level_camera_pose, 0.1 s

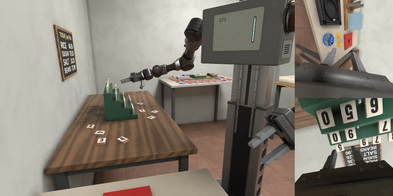R -203 224 1386, -96 21 -18, 18 0 -98, 45. L 288 269 423, -81 57 -16, -59 -79 17, 47. Base. Camera 419, -1 25 97, 100 4 0
R449556596404521482518500402045 L572567356419557484441421517047 B500500500

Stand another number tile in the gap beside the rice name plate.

R453548585407529476527507404048
